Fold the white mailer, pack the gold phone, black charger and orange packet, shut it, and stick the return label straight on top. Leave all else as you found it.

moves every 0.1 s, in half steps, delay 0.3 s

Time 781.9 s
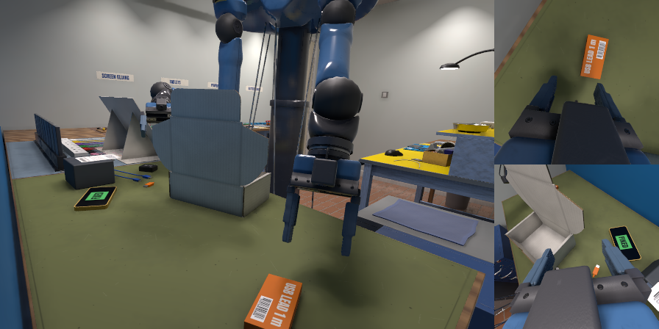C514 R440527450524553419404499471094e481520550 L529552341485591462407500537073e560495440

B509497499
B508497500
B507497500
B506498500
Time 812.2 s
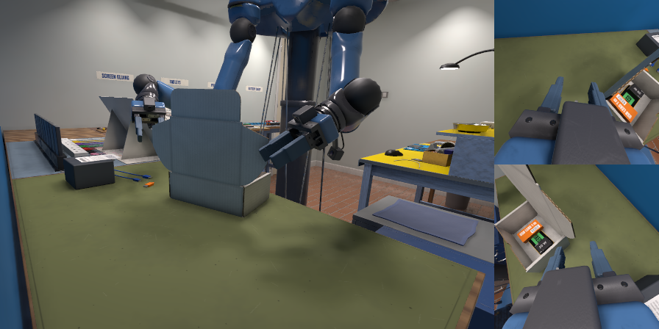C514 R433529439529561427407499462050e469511537 L514528379419554476471498596050e580507470

R511498448
R510498471
R505498491
hold
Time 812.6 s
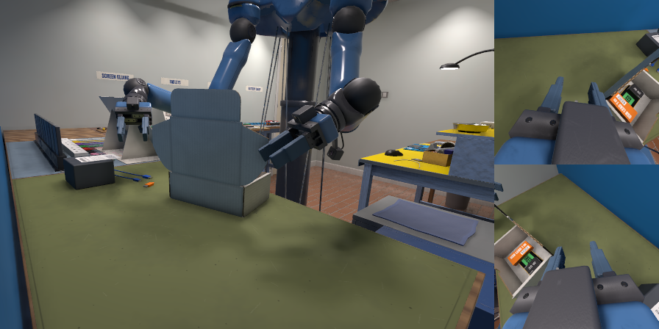C514 R429528426526554420404502471050e466508531 L514528379419554476471498596050e580507470

hold
hold
R512500505 L498500511
R522500509499502501500 L496498523499498501500
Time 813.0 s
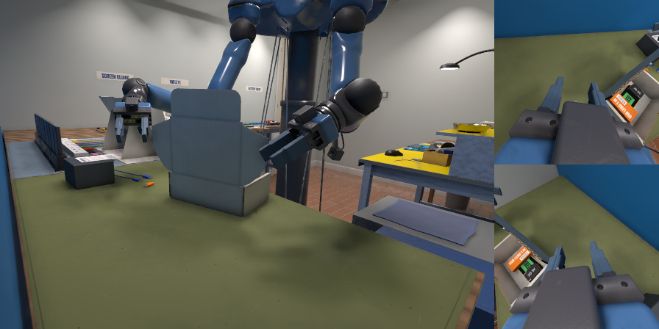C514 R430528424526554420404502471050e466508530 L514528379419554476471498596050e580507470

R521496519489508506500 L505496528489492506500
R515492529481516510500 L515494529481484510500
R512494535482526508500 L522494530484476510500
R512498535486532504500 L523496531492468509500
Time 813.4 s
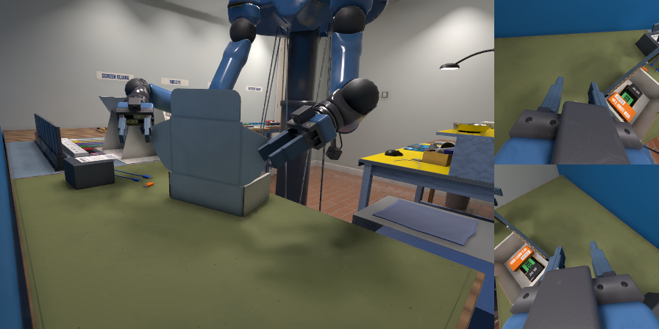C514 R432528425524553419404500472050e471511534 L513527382419553474470500595050e581510475

R518502534492532501500 L522502533495468509500
R522504533493528499500 L516504536496472507500
R527504527497520497500 L505504537500480503500
R529504518503512497500 L498504536503490500500
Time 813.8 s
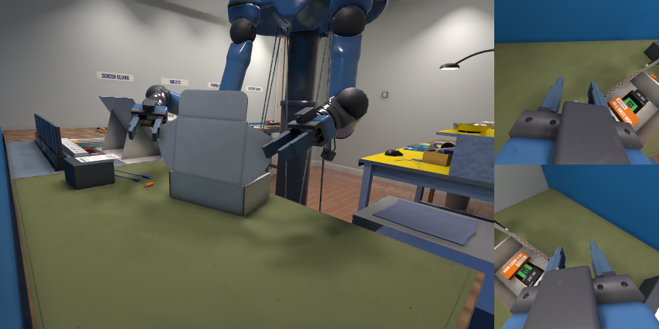C514 R435527434501544410400493495049e483517548 L519527389424544451449507586049e585517493

R530504508504498498500 L489504530504502498500
R533504502504486498500 L485504526504512496500
R528504501506476500500 L484504524504522496500
R521502503507470501505 L487502521504530496505
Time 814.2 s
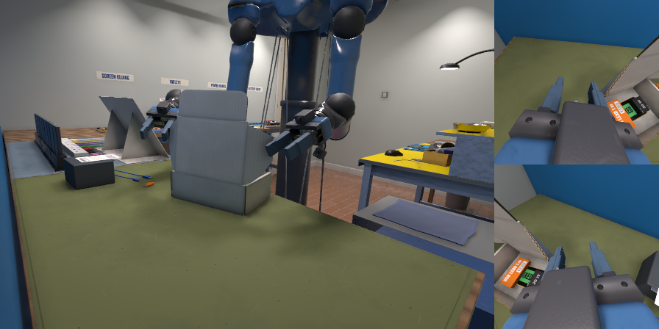C514 R440527438494544410400495505049e489519554 L520527396428543445441505581050e587519502

R515500498504466501500 L489500512501534496500
R511498491501464501510 L486500504498536496510
R509498487502464504500 L484498500498538496500
R509498484502464504500 L483498498500536497500
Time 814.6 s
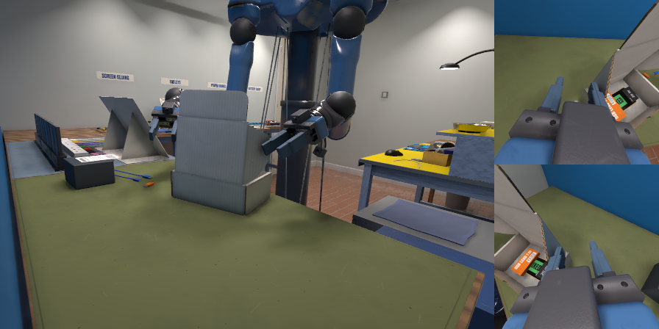C514 R446528438514547413402495482050e486518551 L517528401420547462460505592055e587518497

R512500484503464503500 L480500501499536499500
R516500485503464503500 L478500504499536499500
R516500485500464503500 L478500504498536496500
R517500483500464503500 L476500506498536496500
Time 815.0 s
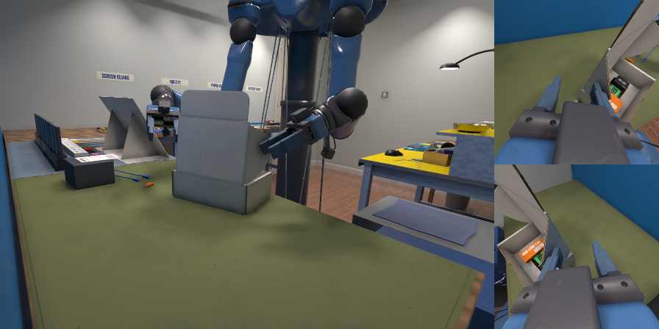C514 R447528436533548419409493459059e477515542 L514528400414548482484507598060e584514485

R517500483503464503500 L476500506498536496500
R517502483503464503500 L476502506500536497500
R519502485503466503500 L475502507500534497500
R522502485503468503492 L475502510498532496492
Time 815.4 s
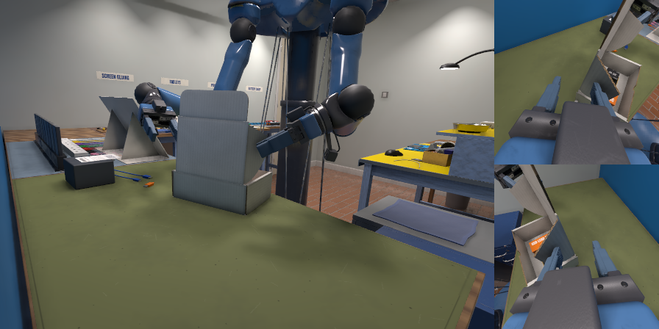C514 R451527433553550431424492436059e469510532 L510528401414550506512509599060e580509473

R530502487502468504500 L473502519498532496500
R536502492499470504480 L472502526497528497480
R533504502491482508500 L482504527489516504500
R525504511482494511482 L495506527481506510493
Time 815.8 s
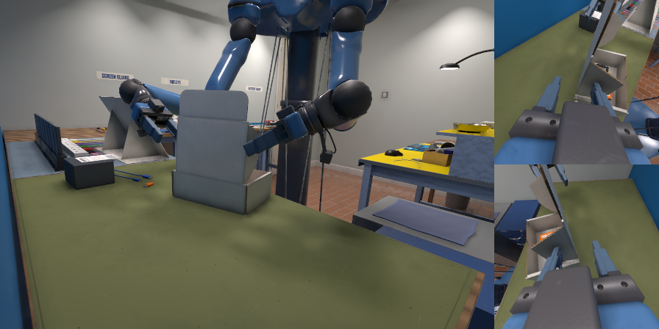C514 R455528430568552448443492418060e464503522 L505527403419552528537509592060e575501462

R522506517478500513500 L503508527475500513500
R519508517475502513492 L506506524475498513495
R514510515475502513500 L507510519475498513500
R511512512475502513500 L505512515475498513500
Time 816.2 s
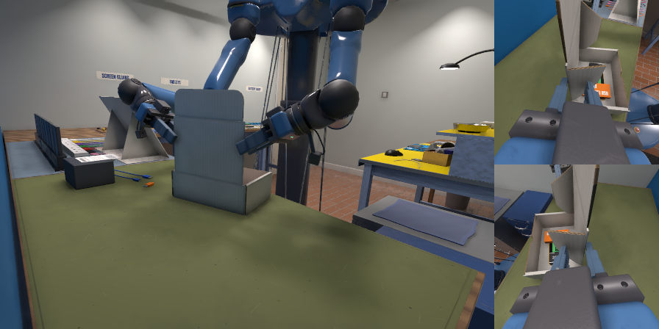C514 R460528431570552451454481413034e467505525 L502529409421552532547520586035e575505467

R509514511475502513500 L504512514475500513500
R508514509475500513489 L507514514475500513500
R508514509473500516500 L508518515474498514500
R506516511470502516492 L507518517470498516500
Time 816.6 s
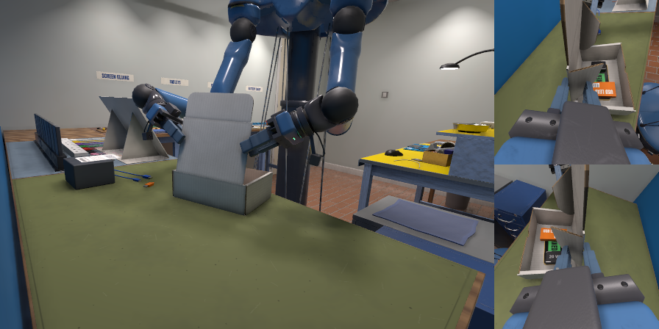C514 R463530434565548441457460419027e473511533 L504530413415549521544540581031e579510476

R506516511470502516492 L508522518470500516500
R505516510471502517500 L507520514473500516500
R503516508473502516495 L505520512474498514500
R502516507477502511500 L505520510477498511500
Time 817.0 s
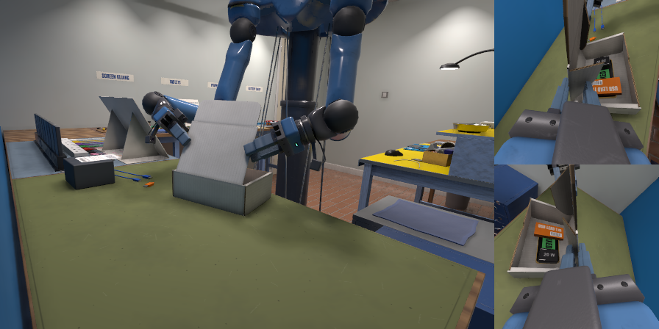C514 R465532437560542432463439430008e478515541 L506534416410542512538561570030e583515486

R500508503485504508500 L503512505486500507500
L501504501495500503500
hold
hold
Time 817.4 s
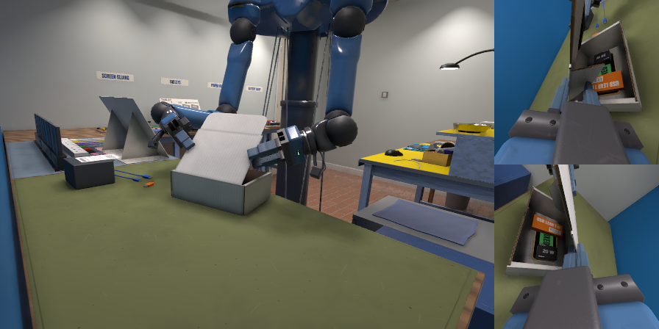C514 R466536439557535426470425442005e482517546 L507538419406535504531576557030e585517493

L530490481501498499500
L554476460501496496500
L538448454499492489500
L505426461500486482525
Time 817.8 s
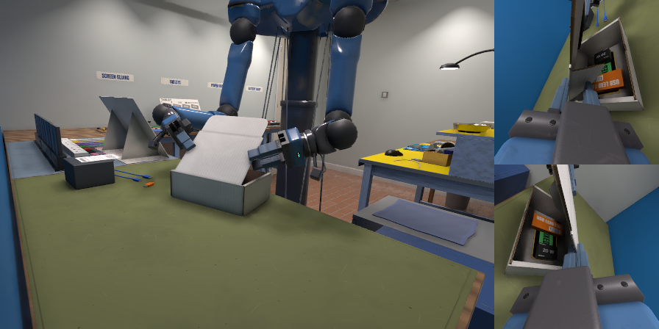C514 R466536439556535425471424442005e482517546 L507538418406534504531577556030e586517492

R500498500497500497500 L483416474500484479500
L472418489501484477500
L460440521503484479500
L451462553502484480500
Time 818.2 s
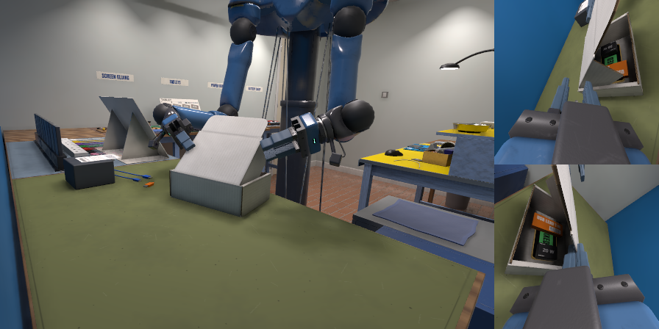C514 R466536438555536425470424442004e482517546 L513523409411546496534572560030e584515487

R501498501 L446474570500484482500
L446476573500484482500
L446476573502486480500
L445478571502486480500
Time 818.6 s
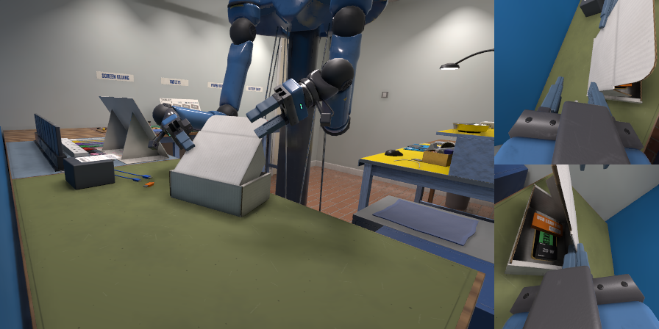C514 R465536438555535425470424442004e482517546 L504514415420558487538567564055e580515490

L446478570502486480500
L452482570500486482500
L473500561499492489500
L495524551501498496500
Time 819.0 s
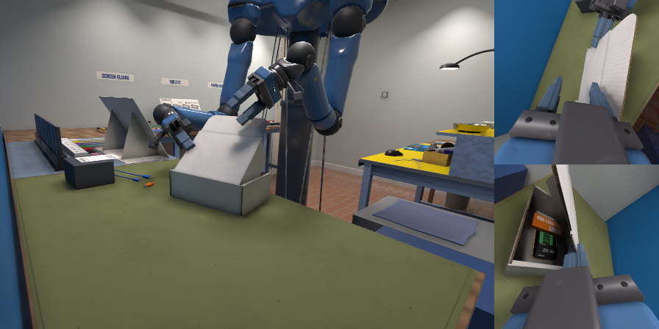C514 R466536439555535424470424443004e482517546 L492509431431570478539560569055e573515494

L506540535505500497500
L507548522511500494504
L500554506515500492500
L494560495517500493500
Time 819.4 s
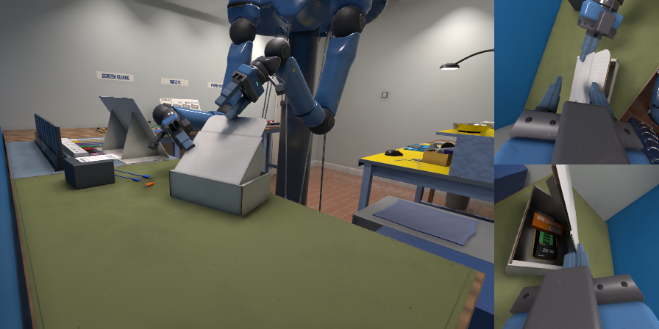C514 R466536439555535425470424443004e482517546 L487511444438575475540557572055e573516499

R501496499497500497500 L491562489517500493500
R503496500496500499500 L492556488515500492488
R504496501496500499500 L491544486
R503496503494500500500 L492532485503502500480
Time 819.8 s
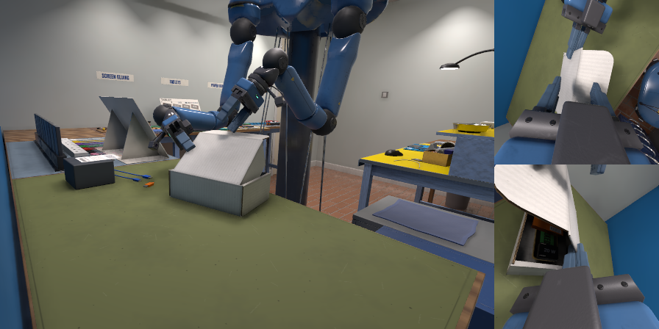C514 R465536439555535424471423443004e482517546 L488522445443580483543546578059e573516498

R504498504494500500500 L493522486495500503500
R507500507492498501500 L494516489489500506495
R509500505490498502500 L495516493489500506500
R507500504490498502500 L498514493492500506500
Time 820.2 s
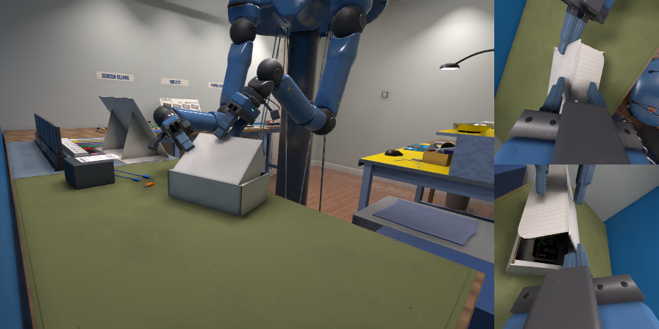C514 R465537439554534423472421445004e483517547 L486529442445583488545541580040e572516497

hold
R504498501496498499500 L498504496497500503500
hold
hold
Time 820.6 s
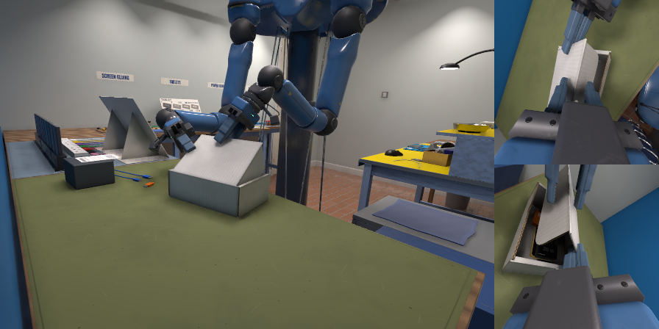C514 R466538440553531421474418450004e484518549 L486532441443580483543547577036e575517500

R504498504496498502500 L497506495499506501500
R506502505492498503500 L497512492499512501500
R507508507482498508500 L500520494497508503500
R508514509475498513500 L504528498
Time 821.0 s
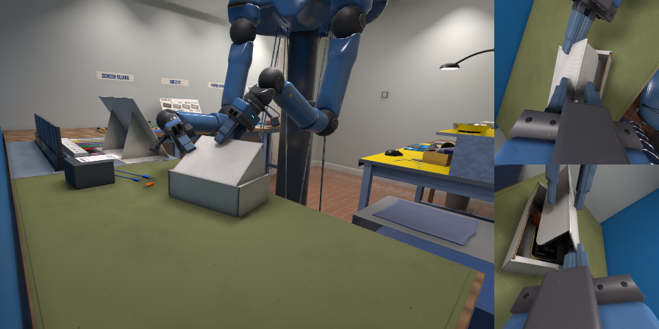C514 R466538440553530421474417451004e484518549 L486532441442580483543548577036e575517500

R508516512474498514500 L506530502496500502500
R508516509478496513500 L506526505
R506510508485496508500 L504516501
hold
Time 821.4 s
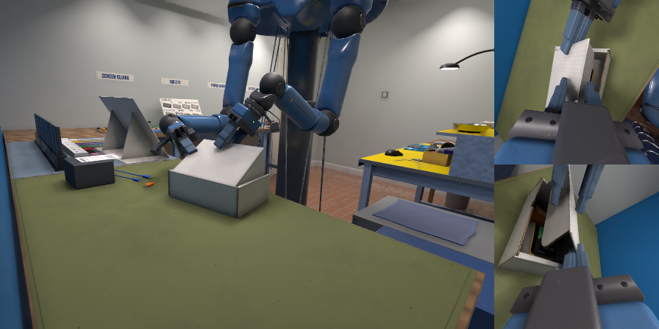C514 R467540441550524417480410462004e487518552 L486537441441579485546549574036e577518501

hold
R503500503
R500500500500500500500
hold
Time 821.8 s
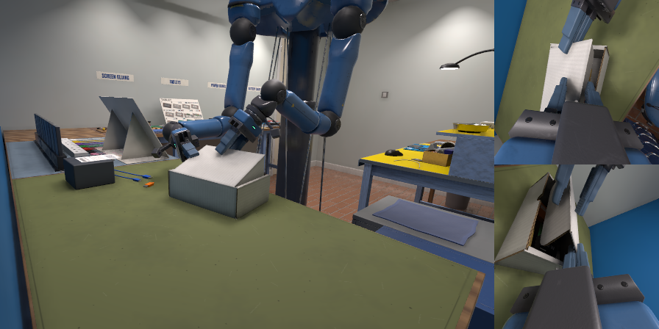C514 R467542441549519415485406470004e487519553 L487540442440579484546550573037e579518503

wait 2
R500500500500500500516 L501500501500504500504
R497500503 L504498504500506500518
R487500512499496501500 L506502508504504498500
R470500524499498501500 L509508514507502495532
R448498531500506503500 L508510515509500492500
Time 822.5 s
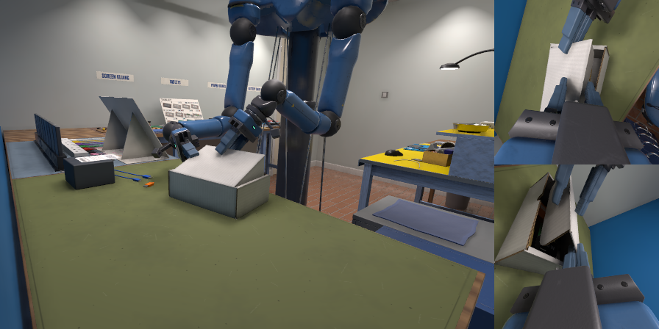C514 R467542441549520415485406469004e487519553 L487540443440579485547550572037e579518503

R437498532503516503500 L509510516514500491513
R435498525506524505500 L511514518516500490500
R437500517507530507500 L511516515516500490500
R441502515507534507500 L508518512516500488500
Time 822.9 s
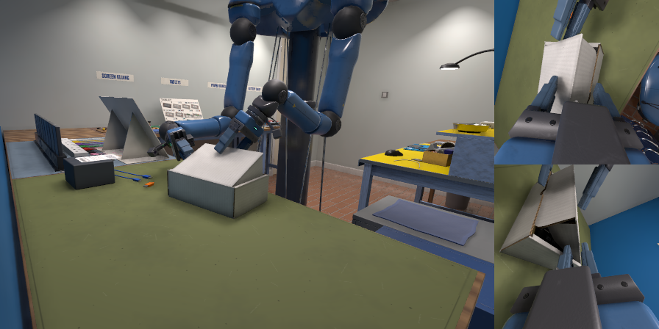C514 R459542447547521414485406470020e487519555 L489541445443582490550544575077e578518502

R442504518507534507510 L508520509516500488500
R443504522507534507500 L506522508516500490500
R442506523507534507500 L505522507515500489500
R443508525509534508500 L502518504512500492500
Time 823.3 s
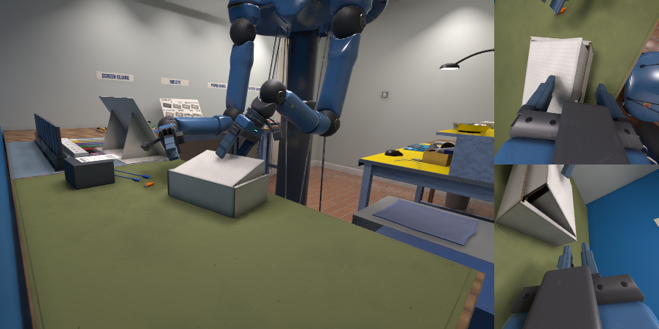C514 R445542451525527407482407468020e490519559 L491545448450586500553531579080e576517500

R445508526509534508500 L502514504508500494500
R445508529507534507500 L500510503505500497500
R442508529507534507500 L501502499
R442510529507534507500 L507474477501500499500
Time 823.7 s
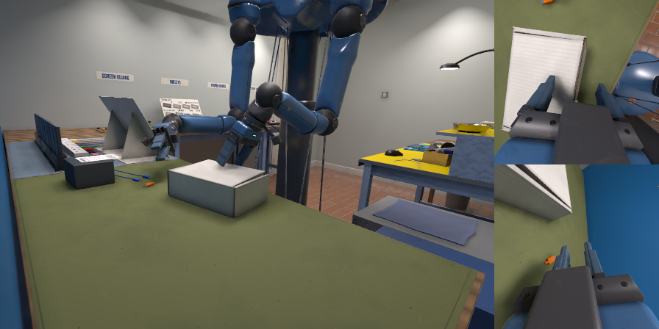C514 R433544456499534406479408467030e495520563 L492549449455589509554519582080e574516498

R445510529507532507500 L514448451501500499460
R445508529507532507500 L524458422501500499460
R445508529509534508500 L531484405501500499460
R447508530509534508500 L533496396501500499460
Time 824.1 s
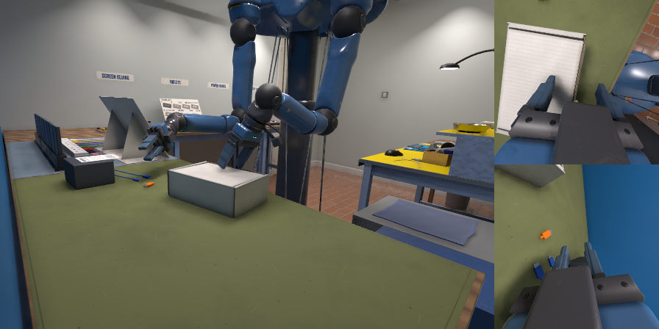C514 R420546463474538411475409468030e497520565 L493546446456589511554517582080e572515493

R447508530507534507500 L533496396501500499460
R445508532507534507500 L533494396501500499460
R448506532507532507500 L531496405501500499460
R469502520504520504500 L519498442
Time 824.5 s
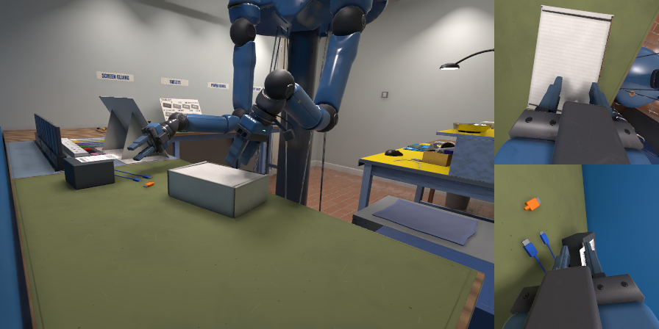C514 R408548469451541423472409469030e498520566 L499542425457590512555515582041e568509480

L507498480
R499500501
hold
hold
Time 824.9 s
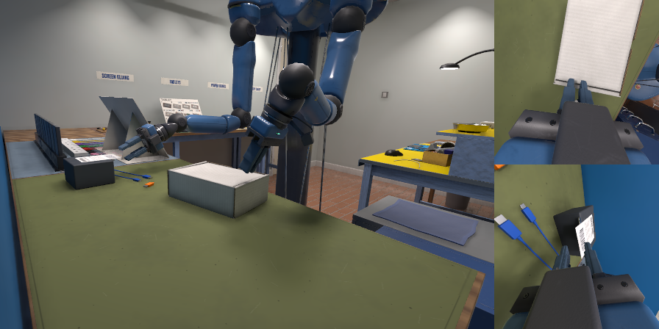C514 R400549474437542435470409470030e497520565 L505542409458590514555513582000e567504470

hold
hold
hold
hold
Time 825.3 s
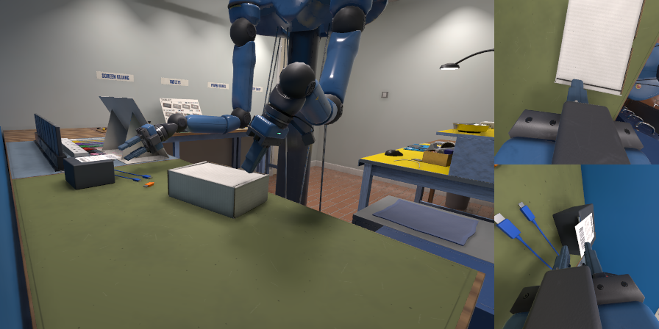C514 R399549474437542435470409470030e497520565 L505541409458590513555514582000e567504470

L499498501
hold
hold
hold
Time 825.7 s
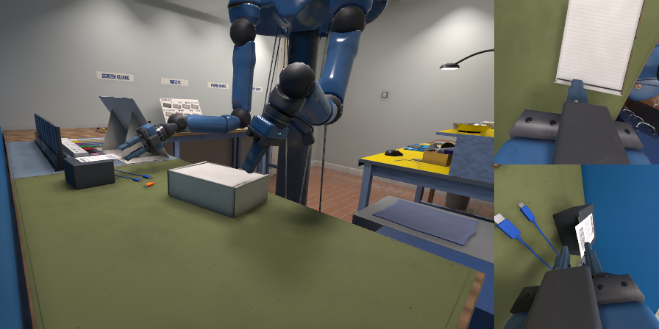C514 R399549474437542435470409470030e497520565 L504541409458590513555514582000e567504470

R485496481500502500500
R470494465500506500500
R467492465
R476494476
R489496488
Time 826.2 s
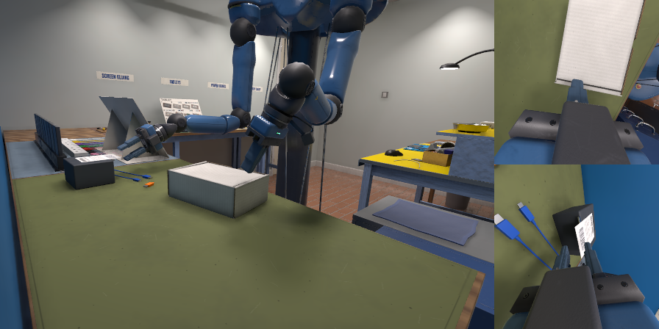C514 R397548471436542436470409471030e493520561 L504541409458590513555514582000e567504470

hold
R501498501
R501498501500500500470
R500500500
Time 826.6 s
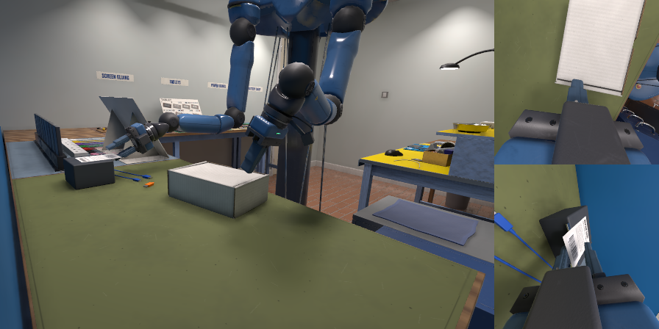C514 R393548467435542437469409471030e490519558 L504541409458590513555514582000e567504470

hold
hold
hold
hold
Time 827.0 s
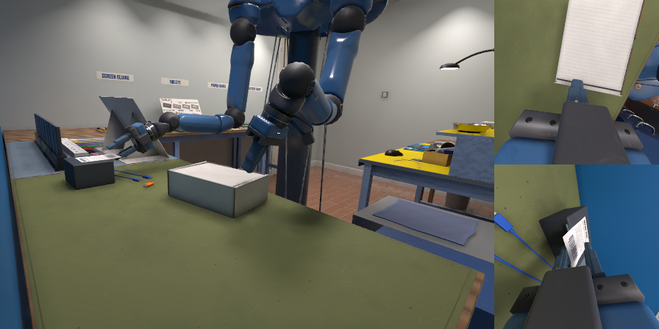C514 R393548467435542437469409471030e490519558 L504541409458590513555514582000e567504470

hold
hold
hold
hold
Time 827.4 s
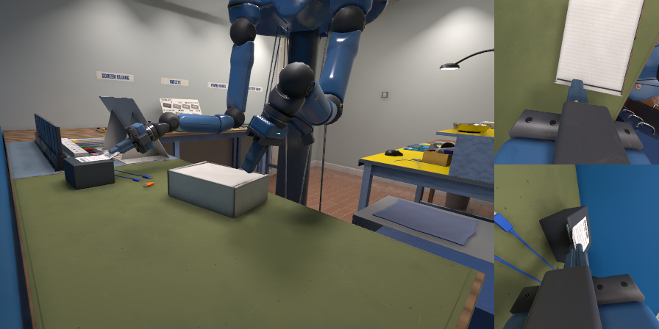C514 R393547467435542437469409471000e490519558 L504541409458590513555514582000e567504470

R507454507
R522414511
R554420502499498501500
R581448484499494501500
R596468473499494501500
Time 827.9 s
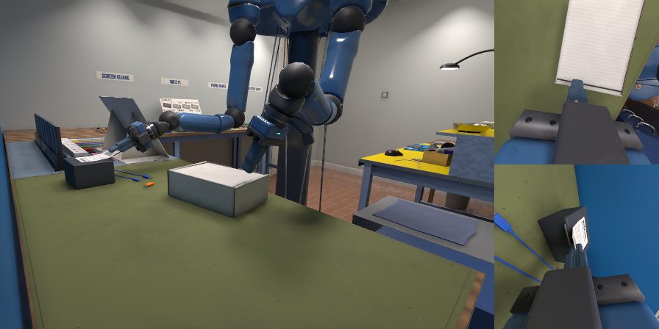C514 R394541468435542437469409471000e491519560 L504541409458590513555514582000e567504470

R602480470497494503500
R603484468496494502500
R603484468496492502500
R604482470499492501500
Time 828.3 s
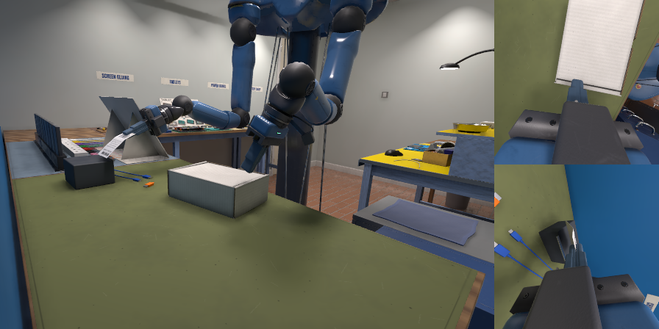C514 R412530464436541435471409470000e498520566 L504541409458590513555514582000e567504470

R604484470499494501500
R603484468497494500500
R603486468497492500500
R604492467499492501500
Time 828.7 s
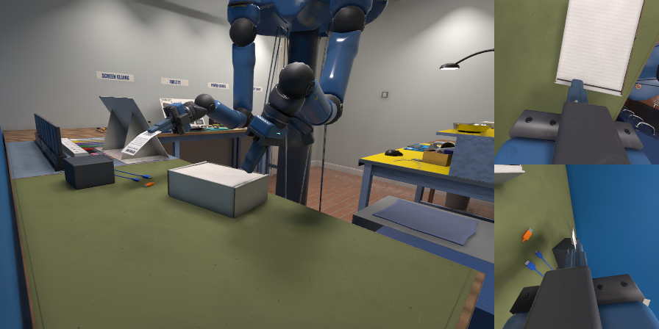C514 R435527458439539431474408471000e499519572 L504541409458590513555514582000e567504470

R603500465499492501500
R601512464499492501500
R600522460497494503500
R597528460499494501500
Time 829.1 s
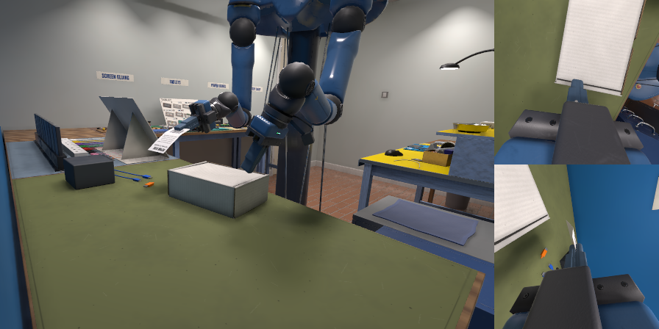C514 R458524451442537428477407471000e496519571 L504541409458590513555514582000e567504470

R593530462497492500500
R580528467
R562520472499496501500
R535510485500496500500
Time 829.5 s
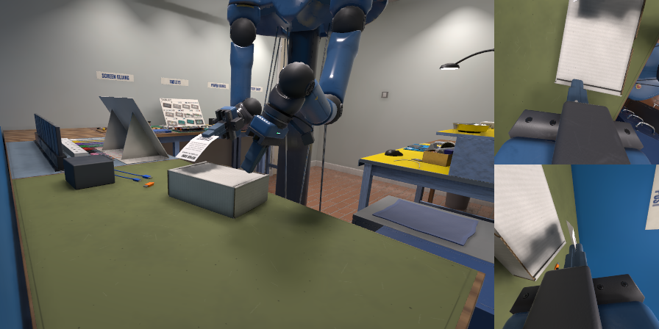C514 R479529442445535424479406472000e496520563 L504541409458590513555514582000e567504470

hold
hold
hold
R500500500
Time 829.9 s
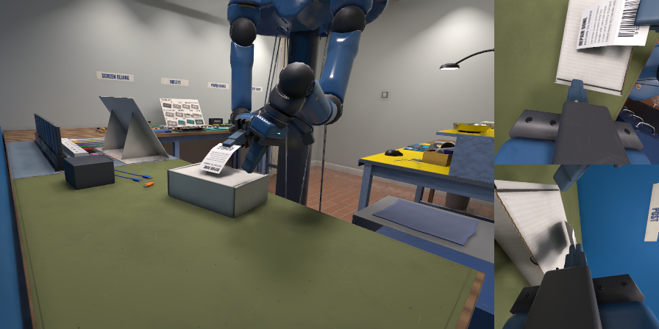C514 R490533438447534423481406472000e498520559 L504541409458590513555514582000e567504470

hold
R500512500 L481498510498500496500
R499534499 L446498527496500486500
R499548501 L423498542494498479500
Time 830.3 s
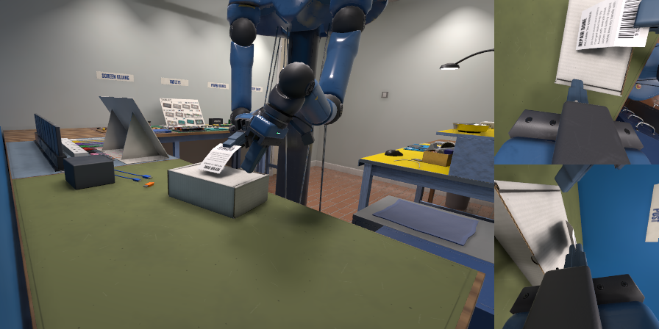C514 R490533438447534422480406472000e498520559 L504541409458590513555514582000e567504470

R500546503 L414498546493498478500
R502538504 L422504543493500481500
R502530504 L436516537495500482500
R503518503 L456526525495498488500
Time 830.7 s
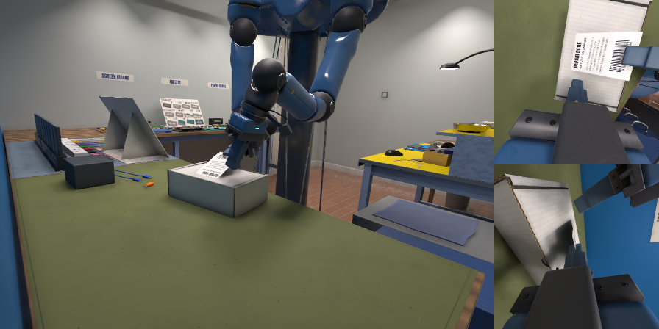C514 R490543438447534422480406472000e498520560 L487541418472596508556509582000e557501472

R504506501 L479530511
L496528502500500500500
L500520500
R500498500500500500514 L500510500
